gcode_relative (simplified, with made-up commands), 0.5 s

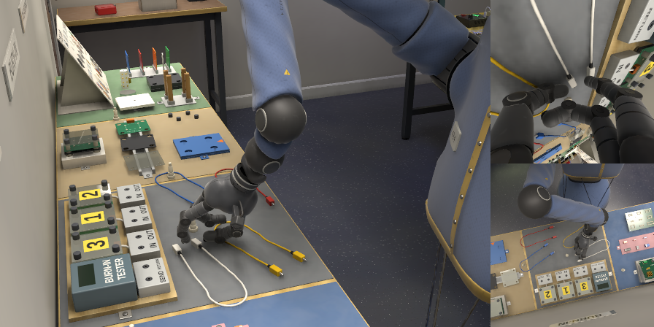R 674 -77 28, 53 -25 -81, 85 20 49, 0, tips 0 -18 166, 15 30 178, -15 -25 119. Base. Camera 579 1049 720, -1 -91 -42, -100 2 -4

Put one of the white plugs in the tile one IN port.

G91 G1 X-0.6 Y0.7 Z-9.7 A0.0 B0.0 C0.0 S0.1
